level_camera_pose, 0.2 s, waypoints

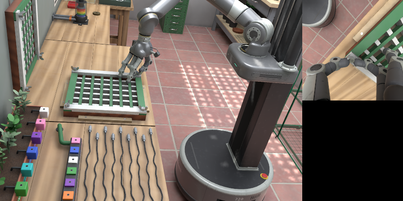R 37 765 1439, -5 100 -5, -68 -7 -73, 12, tips 0 -20 158, 30 96 175, 0 15 160, -30 95 176. Base. Camera 1600, 7 54 84, 99 -13 0
R509691610495600495432493427012t500500500i500500500m500500500r500500500 B500500500

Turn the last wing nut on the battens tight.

R509692610495600495432493427000t500506497i500499500m500489494
